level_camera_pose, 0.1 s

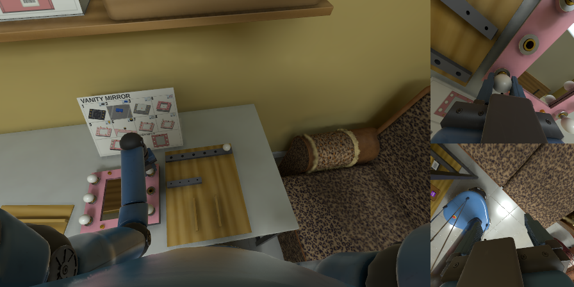R 511 767 -92, 0 100 0, 90 0 -44, 94. L -295 811 382, 0 100 0, -81 0 -59, 36. Base. Camera 884, 0 84 54, 100 0 0
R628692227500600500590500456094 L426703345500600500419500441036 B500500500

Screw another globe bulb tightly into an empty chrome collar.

L427703345500600500409500459047
